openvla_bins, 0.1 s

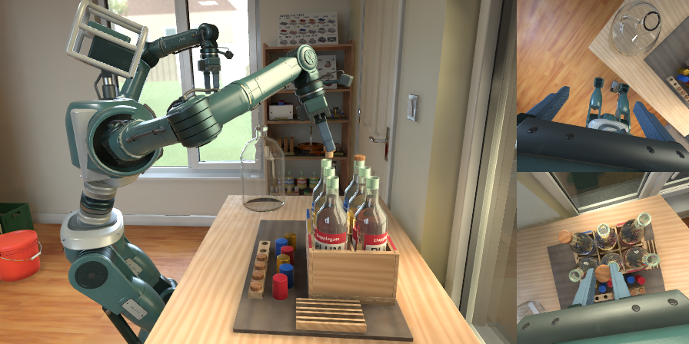R 172 -66 846, 36 91 21, -10 27 -96, 25. L -175 -306 1321, 3 96 26, 38 23 -89, 110. Base. Camera 509, -3 -96 -26

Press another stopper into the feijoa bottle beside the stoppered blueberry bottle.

141 130 123 128 128 128 0 128 128 128 128 128 128 255 128 128 128
